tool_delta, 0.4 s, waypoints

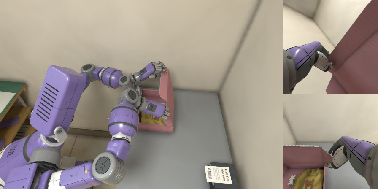R 105 766 583, 32 85 41, 89 -11 -45, 32, tips 15 23 125, 21 70 126, 4 70 125, -13 71 122. L 132 712 817, 91 26 32, -28 96 3, 0, tips 15 -38 124, 21 -50 124, 4 -54 125, -12 -59 122. Base. Camera 1002, 1 74 67, 100 -1 0

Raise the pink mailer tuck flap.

R498502503500500500499t500500500i500500500m500499500r500500500 L501499502490499504500t507471486i499516492m501509495r501507497 B500500500
